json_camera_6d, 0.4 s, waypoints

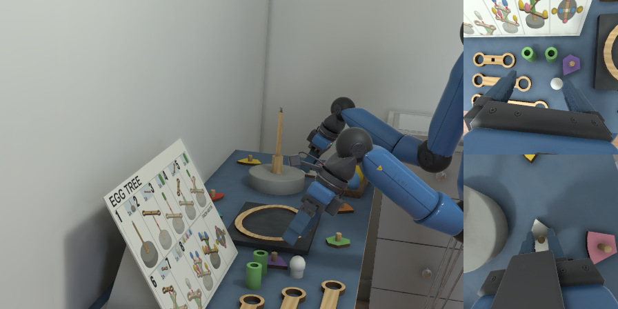R 242 37 2231, -44 79 43, 42 -24 87, 29. L 137 168 1478, -51 84 20, 33 -3 94, 94. Base. Camera 686, 5 -96 -28
{"right": {"position": [0.242, 0.037, 2.231], "rotation": [-0.791, -0.568, 0.227, 0.422, -0.239, 0.875], "gripper": 0.029}, "left": {"position": [0.137, 0.168, 1.478], "rotation": [-0.795, -0.549, 0.259, 0.327, -0.027, 0.945], "gripper": 0.094}, "base": [0.000, 0.000, 0.000]}

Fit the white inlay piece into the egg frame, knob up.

{"right": {"position": [0.241, 0.037, 2.231], "rotation": [-0.791, -0.568, 0.227, 0.422, -0.239, 0.875], "gripper": 0.000}, "left": {"position": [0.137, 0.168, 1.478], "rotation": [-0.795, -0.549, 0.259, 0.327, -0.027, 0.945], "gripper": 0.094}, "base": [0.000, 0.000, 0.000]}
